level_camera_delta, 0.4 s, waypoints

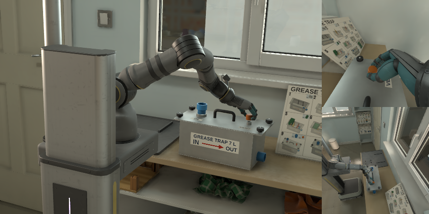R 357 500 1646, 44 77 46, 73 -1 -68, 21, tips 13 21 104, 18 55 105, 4 55 105. Base. Camera 692, 1 28 96, 100 -3 0

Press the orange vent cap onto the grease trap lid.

R501513500500500500485t500507499i500497500m499498499
